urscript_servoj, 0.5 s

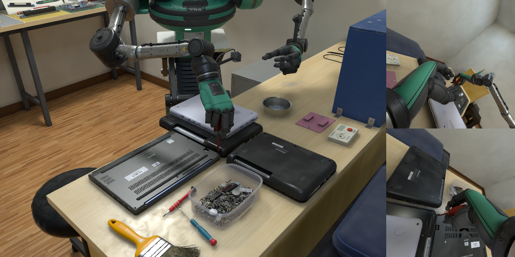R joints 66 19 -64 87 34 -75 38, 579 8 96, -1 -8 -100, 94 35 -4, 10, tips 15 33 124, 24 58 125, 5 58 124, -10 43 56, -22 42 51. L joints -66 58 31 138 41 22 95, 363 211 207, 37 -93 -2, -93 -36 -3, 42, tips 15 -18 124, 23 -75 126, 6 -75 125, -10 -40 66, -21 -39 60. Torso joints 228. Base. Camera 1373 -137 584, -85 8 -51, 11 99 -2
servoj([1.1450, 0.3334, -1.1239, 1.5269, 0.5981, -1.3077, 0.6556]) # right
rq_move(230) # right
set_thumb([0.015, 0.033, 0.124]) # right
set_index([0.024, 0.058, 0.125]) # right
set_middle([0.005, 0.058, 0.124]) # right
set_ring([-0.010, 0.043, 0.056]) # right
set_little([-0.022, 0.042, 0.051]) # right
servoj([-1.1553, 1.0206, 0.5478, 2.4019, 0.7139, 0.3856, 1.6574]) # left
rq_move(144) # left
set_thumb([0.015, -0.018, 0.124]) # left
set_index([0.023, -0.075, 0.126]) # left
set_middle([0.006, -0.075, 0.125]) # left
set_ring([-0.010, -0.040, 0.066]) # left
set_little([-0.021, -0.039, 0.060]) # left
set_torso([0.228])
set_base([0.000, 0.000, 0.0000])

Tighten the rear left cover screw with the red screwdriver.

servoj([1.1393, 0.1496, -1.1100, 1.3891, 0.3475, -1.6278, 1.1764]) # right
rq_move(253) # right
set_thumb([0.015, 0.048, 0.119]) # right
set_index([0.023, 0.055, 0.124]) # right
set_middle([0.005, 0.049, 0.120]) # right
set_ring([-0.010, 0.044, 0.056]) # right
set_little([-0.021, 0.042, 0.050]) # right
servoj([-1.1533, 1.0222, 0.5474, 2.4002, 0.7150, 0.3851, 1.6583]) # left
rq_move(143) # left
set_thumb([0.015, -0.018, 0.125]) # left
set_ring([-0.010, -0.041, 0.066]) # left
set_base([0.000, 0.000, -0.0001])
